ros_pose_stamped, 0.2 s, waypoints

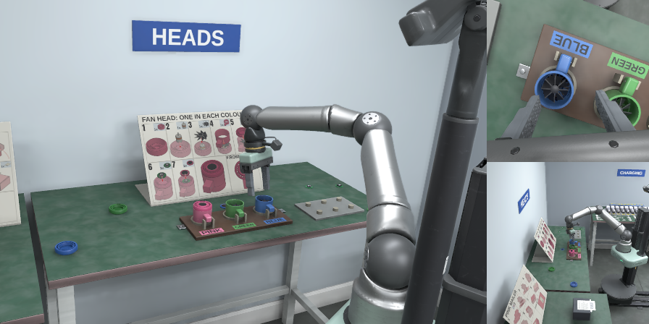R 541 -210 91, -19 1 -98, 2 100 0, 68. Base. Camera -229 933 644, 56 -76 -32, -79 -61 6
pose: {position: {x: 0.5407, y: -0.2099, z: 0.0913}, orientation: {x: -0.010, y: -0.995, z: -0.002, w: 0.097}}
gripper: {position: 0.0684}
base: {forward: 0.0000, left: 0.0000, turn_left: 0.000}

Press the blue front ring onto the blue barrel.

pose: {position: {x: 0.5567, y: -0.1734, z: 0.1013}, orientation: {x: -0.082, y: -0.991, z: -0.008, w: 0.102}}
base: {forward: -0.0001, left: 0.0000, turn_left: 0.000}
